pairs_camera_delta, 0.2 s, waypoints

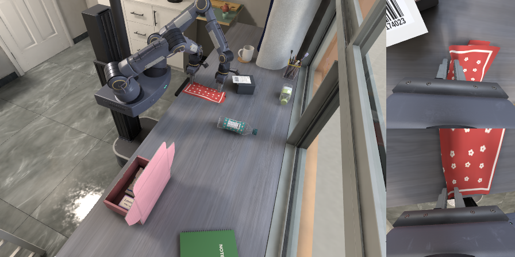R -6 -319 1444, -8 73 68, -39 60 -69, 16. L 176 -255 1396, -8 73 68, -39 60 -69, 16. Base. Camera 891, 4 -66 -75

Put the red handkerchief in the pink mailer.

R: position x=+4 y=-6 z=+7 rotation rx=+2.8 ry=+1.6 rz=-0.6 | L: position x=+4 y=-6 z=+7 rotation rx=+3.1 ry=+0.9 rz=-0.7 | base forward=+0 left=+0 turn_left=+0.0
